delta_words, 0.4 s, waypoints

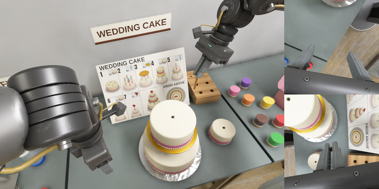R 170 398 438, -36 92 -15, -38 0 92, 6. L -137 421 161, 0 100 0, 48 0 -88, 71. Base. Camera 704, -6 75 66, 100 8 0

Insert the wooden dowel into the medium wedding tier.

R left 92 up 62 near 127 ccw 24 close 6 L right 0 B500500500
